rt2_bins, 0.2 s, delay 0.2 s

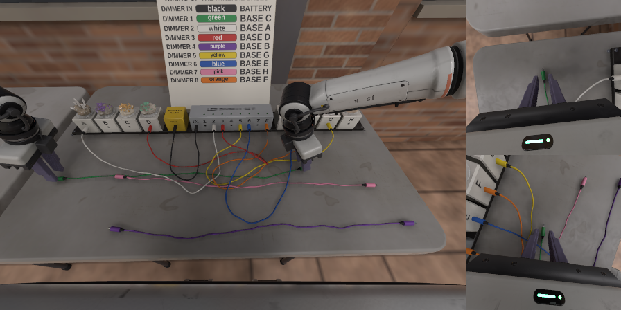R 470 -220 41, 8 -37 -93, -97 -23 0, 26. L 431 535 41, -3 30 -96, 100 7 0, 26. Base. Head 0 53. Camera 144 0 506, 61 0 -79, 0 -100 0

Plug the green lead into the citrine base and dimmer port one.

0 129 127 123 128 127 129 204 128 129 123 128 128 128 204 128 128 128 128 128
